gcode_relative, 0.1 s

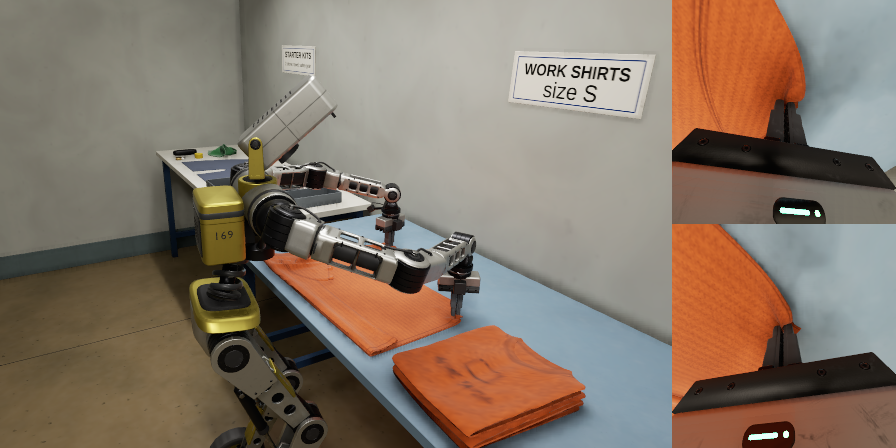R 551 -229 15, 2 0 -100, 87 -48 2, 2. L 586 254 22, 1 0 -100, 94 35 1, 3. Base. Camera -236 -1246 724, 35 87 -34, 93 -37 2

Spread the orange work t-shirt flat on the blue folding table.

T1 G91 G1 X-0.9 Y-0.2 Z2.5 A-0.2 B-0.4 C1.3 S0.0
T2 G91 G1 X-3.2 Y-0.4 Z7.8 A-0.1 B-0.3 C-0.5 S0.0
